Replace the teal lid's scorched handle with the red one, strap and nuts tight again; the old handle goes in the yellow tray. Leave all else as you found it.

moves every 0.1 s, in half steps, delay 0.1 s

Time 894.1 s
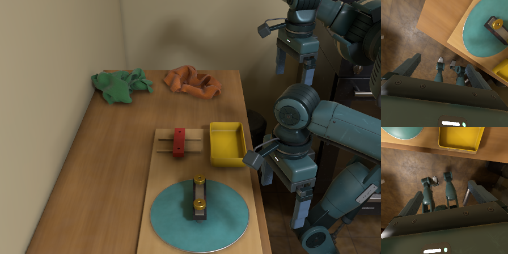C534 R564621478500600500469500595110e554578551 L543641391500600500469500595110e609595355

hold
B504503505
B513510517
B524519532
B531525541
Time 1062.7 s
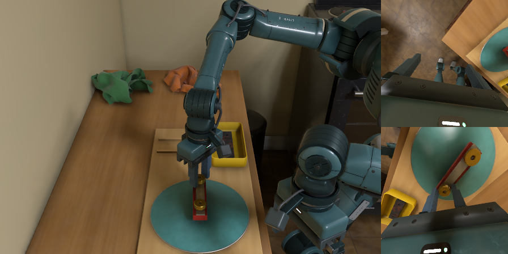C534 R505666437500600500441500419033e529590505 L545641361500600500456500590110e615595334

R498500499502380501500
R500500500502382501500
R500500500500380500500
R500500500501382498500
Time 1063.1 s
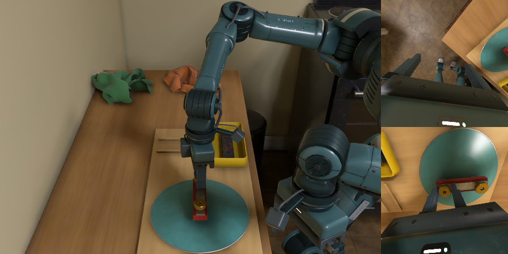C534 R505666437500600500523500403033e529592505 L546641361500600500456500590110e615595334

R500500500500382500500
R500500500500380500500
R500500500500380500500
R500500500502380501500e500502500
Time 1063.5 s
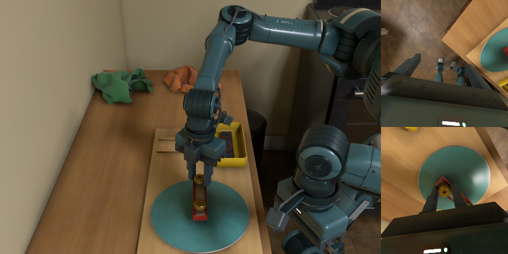C534 R505666437500600500588500452033e528595506 L545641361500600500456500590110e615595334

R500500500502380501500
R501500498500380500500
R500500500500382500500
R500502500500382500500
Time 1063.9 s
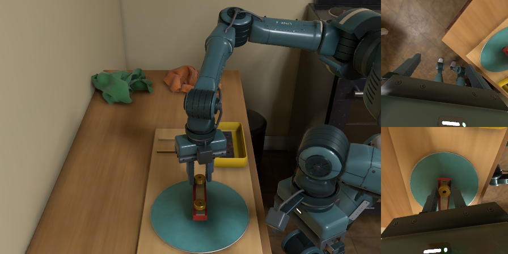C534 R505666437500600500593500536033e528596506 L546641361500600500456500590110e615595334

R500500500502380501500e500500500
R500500500502380501500
R500500500503380499500
R500500500501380498500
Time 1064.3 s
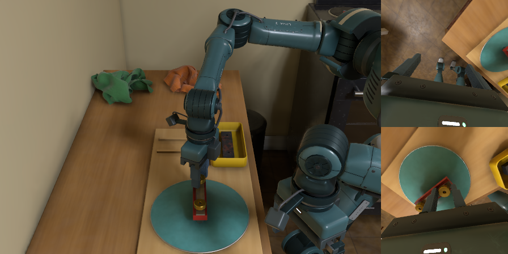C534 R505666437499600500536500593033e528597507 L545641361500600500456500590110e615595334

R500500500501380498500
R500500500500388500487
R500500500500428500500
hold
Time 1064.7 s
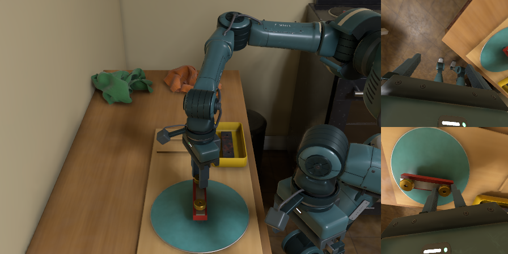C534 R505666437500600500455500589032e528599507 L545641361500600500456500590110e615595334

hold
R500500500500508500500
R500500500500546500494e501490498
R500500500500590500500
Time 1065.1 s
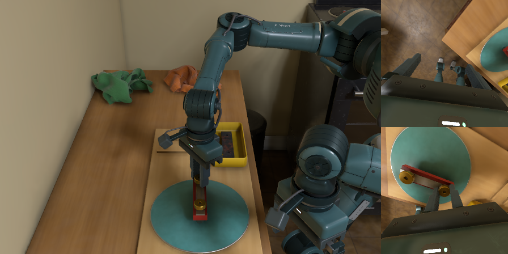C534 R505666437500600500445500584025e528599507 L545641361500600500456500590110e615595334

R500500500500614500500
R500500500500620500500
R500500500500620500500
R500500500499618502500
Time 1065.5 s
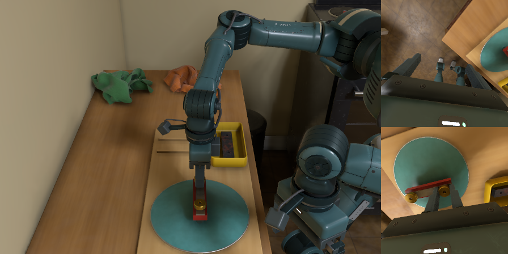C534 R505666437500600500514500599025e528598506 L545641361500600500456500590110e615595334

R500500500499620502500e501488498
R500500500500620500500
R500500500498620499500
R500500500497620501500
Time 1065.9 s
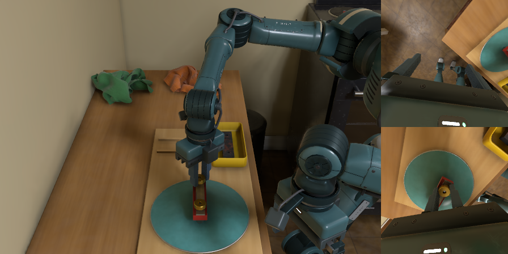C534 R505666437500600501584500555025e528596506 L545641361500600500456500590110e615595334

R500500500499618502500
R500500500500620500500e502486497
R500500500500618500500
R500500500499618502500
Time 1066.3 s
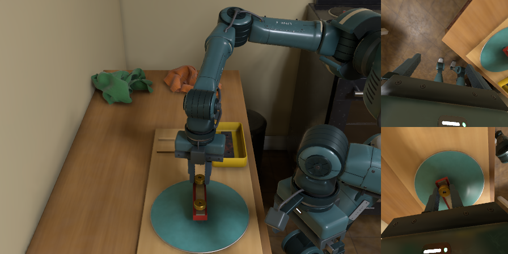C534 R505666437500600500596500473025e528595506 L545641361500600500456500590110e615595334

R500500500499620502500
R500500500500620500500
R500500500500620500500
R500500500500620500500e502486497
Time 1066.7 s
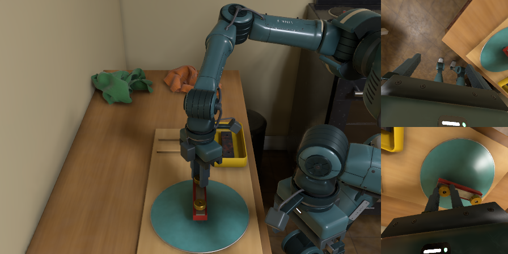C534 R505666437500600500544500410025e529593505 L545641361500600500456500590110e615595334

R500500500500620500500
R500500500499618502500
R500500500497618501500
R499500502497620501500e502486497
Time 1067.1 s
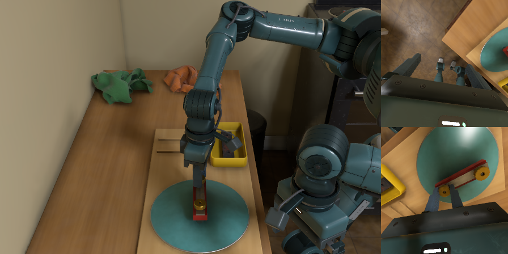C534 R505666437500600500462500408025e529591504 L545641361500600500456500590110e615595334

R499500502498620499500
R499500502500612500500
R499500502500572500500
hold
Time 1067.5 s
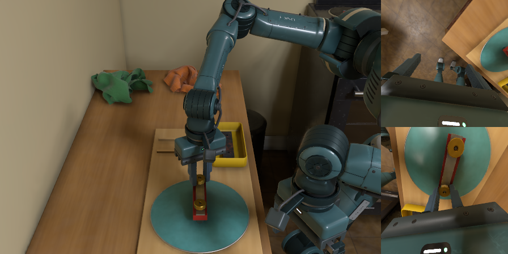C534 R506666437500600500406500467025e529589504 L546641361500600500456500590110e615595334

hold
hold
R499500502500498500510
R499500502500488500508
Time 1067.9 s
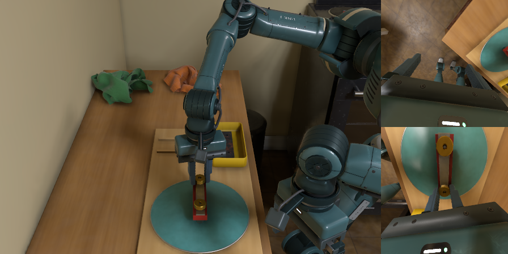C534 R505666437500600500402500479029e529588503 L546641361500600500456500590110e615595334

R500500500500450500500
R501500498500410500500
R501500498500388500500
R500500500502382501500
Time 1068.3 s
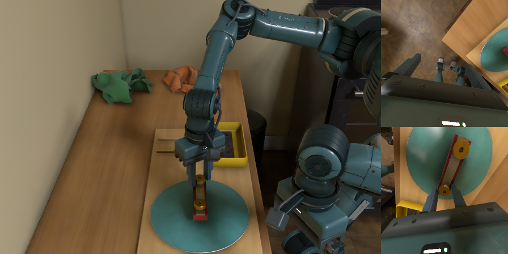C534 R505666437500600500420500440033e529589504 L545641361500600500456500590110e615595334

R500500500502378501500e499506502
R500500500500378500500
R500500500500380500500
R500502500500380500500
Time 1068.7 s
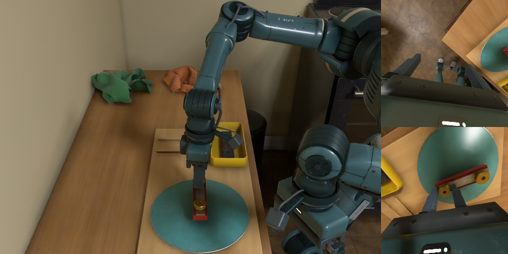C534 R505666437500600500493500400033e529591505 L546641361500600500456500590110e615595334

R500500500500378500500
R500500500502378501500
R500500500502380501500e500504500
R501500498500380500500
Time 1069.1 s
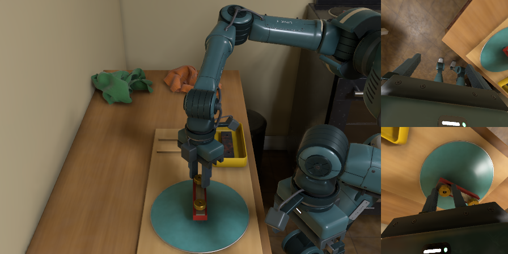C534 R505666437500600500571500430033e528594506 L545641361500600500456500590110e615595334

R500498500500378500500
R500500500503378499500
R500500500502378501500
R501500498500378500500e499506502
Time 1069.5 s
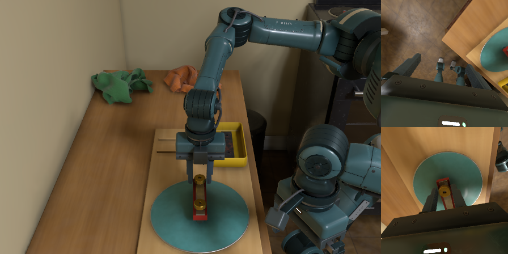C534 R505666437500600500600500510033e528596506 L545641361500600500456500590110e615595334

R500502500500380500500
R500500500500380500500
R500500500503380499500
R500500500503378499500e500504500
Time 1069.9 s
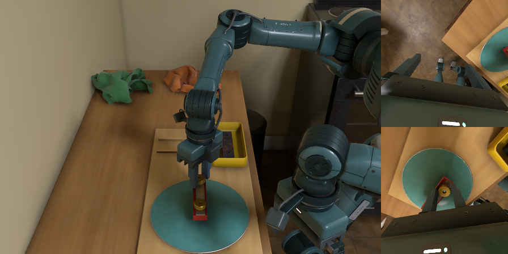C534 R505666437500600500558500582033e528597507 L545641361500600500456500590110e615595334

R500500500500378500500
R500500500500378500500
R500500500500380500500
R500500500502388501484e499502497
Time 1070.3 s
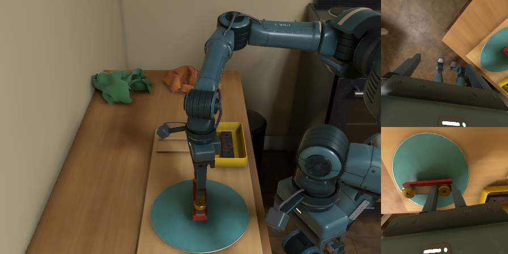C534 R505666437500600500475500597033e528599507 L545641361500600500456500590110e615595334

R500500500500426500500
hold
hold
R500500500500508500500
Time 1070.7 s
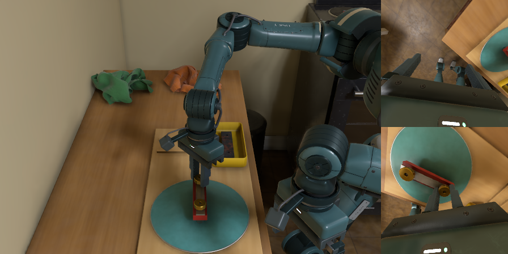C534 R505666437500600500437500577025e528599507 L545641361500600500456500590110e615595334

R500500500500548500500
R500500500500592500490
R500500500500616500500e500490496
R500500500500622500500
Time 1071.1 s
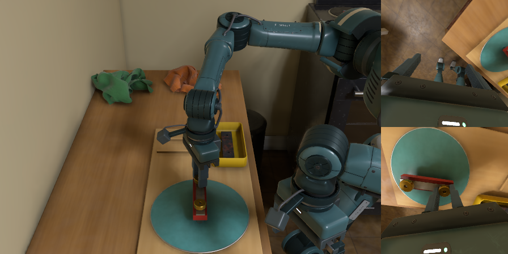C534 R505666437500600500475500597025e528599507 L545641361500600500456500590110e615595334

R500500500500620500500
R500500500498620499500
R500500500498622499500
R500500500499622502500e501490498
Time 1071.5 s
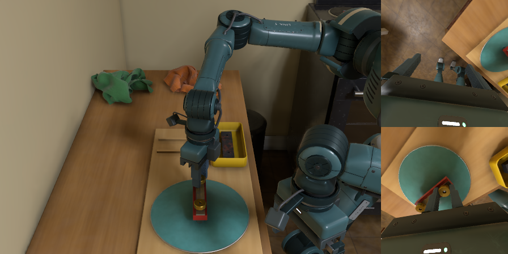C534 R505666437500600500557500582025e528598506 L545641361500600500456500590110e615595334

R500500500499620502500
R500500500499620502500
R500500500499622502500e501490498
R500500500499620502500
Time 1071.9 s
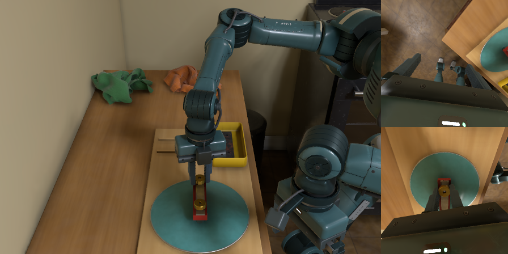C534 R505666437500600500599500510025e528596506 L545641361500600500456500590110e615595334

R500500500499622502500
R500500500499622502500
R500500500500620500500e502488497
R500500500500620500500
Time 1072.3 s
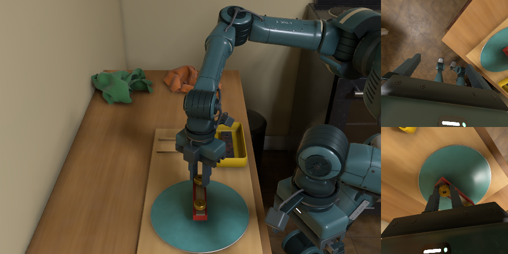C534 R505666437500600500572500431025e528595506 L545641361500600500456500590110e615595334

R500500500500620500500
R500500500497622501500
R500500500497622501500e502484497
R500500500498616499500
